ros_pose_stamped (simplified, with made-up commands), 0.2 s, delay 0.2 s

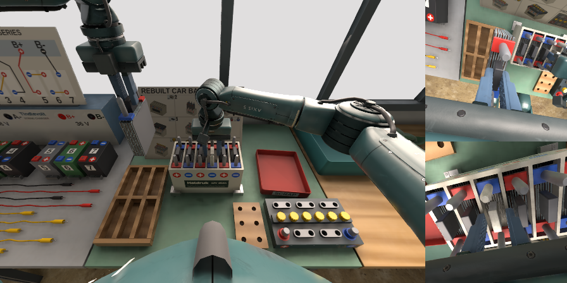R 494 2 154, 1 -1 -100, 0 100 -1, 31. L 481 204 355, 0 0 -100, 0 -100 0, 12. Base. Head 0 43. Camera 113 0 561, 73 0 -69, 0 -100 0
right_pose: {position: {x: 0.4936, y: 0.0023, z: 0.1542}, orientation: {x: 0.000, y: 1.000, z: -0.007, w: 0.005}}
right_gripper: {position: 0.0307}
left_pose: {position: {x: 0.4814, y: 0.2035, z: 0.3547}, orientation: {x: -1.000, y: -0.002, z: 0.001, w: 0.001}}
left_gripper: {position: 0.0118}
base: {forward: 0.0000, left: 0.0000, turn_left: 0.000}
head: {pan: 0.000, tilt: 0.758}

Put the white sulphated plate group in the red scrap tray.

right_pose: {position: {x: 0.4916, y: 0.0020, z: 0.1552}, orientation: {x: 0.000, y: 1.000, z: -0.006, w: 0.005}}
left_pose: {position: {x: 0.4795, y: 0.2026, z: 0.3597}, orientation: {x: -1.000, y: -0.001, z: 0.000, w: 0.001}}
left_gripper: {position: 0.0000}
base: {forward: -0.0001, left: 0.0001, turn_left: 0.000}
head: {pan: -0.002, tilt: 0.758}
